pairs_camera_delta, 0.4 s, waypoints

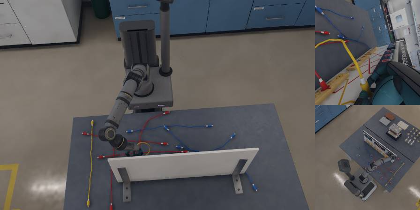R -107 265 1434, 9 83 55, 99 -15 6, 3, tips 16 27 90, 16 48 91, 5 38 52. Base. Camera 1574, -3 -54 -84

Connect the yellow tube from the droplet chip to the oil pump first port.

position x=-1 y=+7 z=-5 rotation rx=-4.6 ry=-1.1 rz=-2.2 grip=-3 thumb thumb_x=+3 thumb_y=+29 thumb_z=-21 index index_x=+6 index_y=-25 index_z=-24 middle middle_x=+0 middle_y=+0 middle_z=+1 | base forward=+0 left=+0 turn_left=+0.0
